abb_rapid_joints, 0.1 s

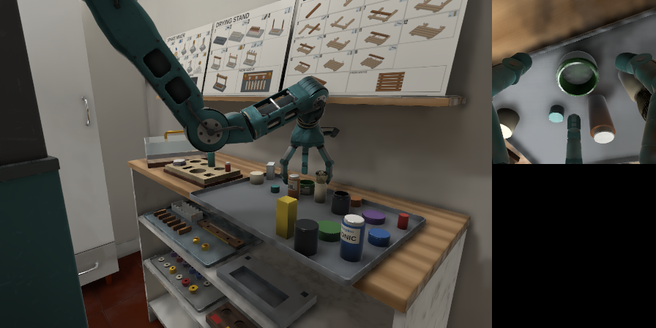R joints 37 27 87 36 -91 125, 499 -233 50, 2 1 -100, -90 -43 -2, 101, tips 0 -59 152, 51 29 153, -51 30 153. Torso joints 714. Camera -217 -525 287, 79 55 -25, 57 -82 -1
MoveAbsJ [37.0,26.6,86.6,35.6,-90.5,125.4], vmax, fine, tool0;
g_MoveTo 101.3;
Set_thumb [0.0,-59.3,152.2];
Set_index [50.6,29.2,152.7];
Set_middle [-51.2,29.6,152.6];
Set_torso [714.2];

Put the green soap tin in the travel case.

MoveAbsJ [37.2,26.8,85.9,35.0,-89.9,125.3], vmax, fine, tool0;
g_MoveTo 100.7;
Set_thumb [0.0,-59.5,152.2];
Set_index [50.1,29.3,152.1];
Set_middle [-52.0,29.8,152.5];
